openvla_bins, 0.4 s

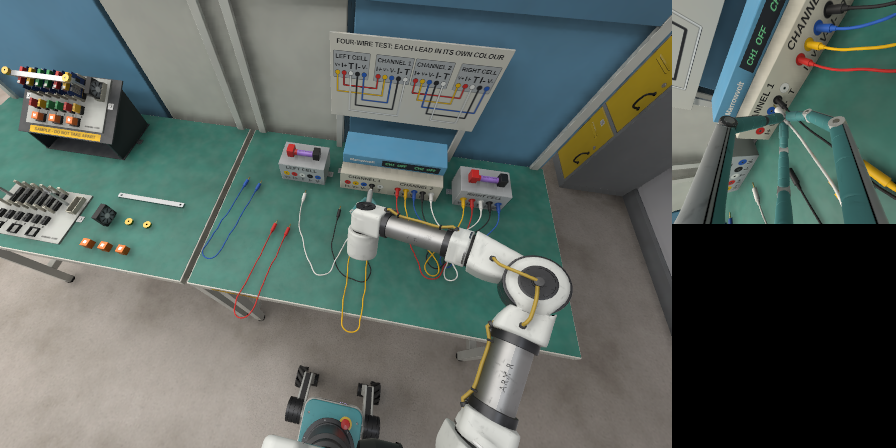R 113 -86 973, 16 -45 88, -11 87 47, 5, tips 0 -7 199, 9 5 199, -8 4 199. Base. Camera 889, 0 -48 -88

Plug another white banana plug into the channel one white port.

141 125 152 129 130 127 0 128 128 128 128 128 128 128 128 128 128 128 128
